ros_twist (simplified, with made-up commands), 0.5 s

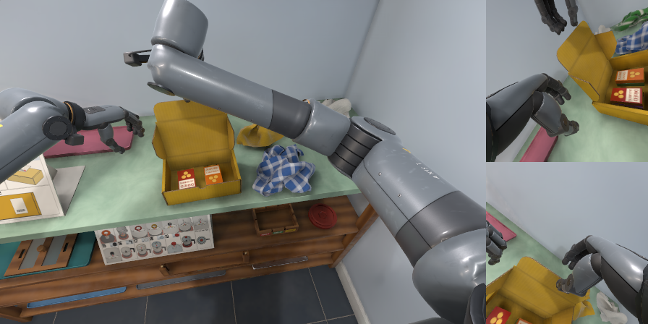R 668 28 1098, 17 1 -99, 99 3 17, 32, tips 17 22 124, 26 71 125, 6 71 125, -15 71 121. L 641 200 983, 14 -13 -98, -74 64 -20, 48, tips 16 -15 124, 26 -78 125, 6 -79 125, -15 -79 121. Base. Camera 129 -15 1396, 67 -13 -73, -19 -98 0

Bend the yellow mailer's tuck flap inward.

right_twist: {linear: {x: 0.000, y: 0.000, z: 0.000}, angular: {x: 0.00, y: 0.00, z: 0.00}}
right_gripper: {position: 0.032}
right_thumb: {thumb_x: 0.000, thumb_y: 0.000, thumb_z: 0.000}
right_index: {index_x: 0.000, index_y: 0.000, index_z: 0.000}
right_middle: {middle_x: 0.000, middle_y: 0.000, middle_z: 0.000}
right_ring: {ring_x: 0.000, ring_y: 0.000, ring_z: 0.000}
left_twist: {linear: {x: 0.028, y: 0.001, z: 0.010}, angular: {x: -0.01, y: -0.01, z: 0.00}}
left_gripper: {position: 0.048}
left_thumb: {thumb_x: 0.000, thumb_y: 0.000, thumb_z: 0.000}
left_index: {index_x: 0.000, index_y: 0.000, index_z: 0.000}
left_middle: {middle_x: 0.000, middle_y: 0.000, middle_z: 0.000}
left_ring: {ring_x: 0.000, ring_y: 0.000, ring_z: 0.000}
cmd_vel: {linear: {x: 0.000, y: 0.000}, angular: {z: 0.000}}
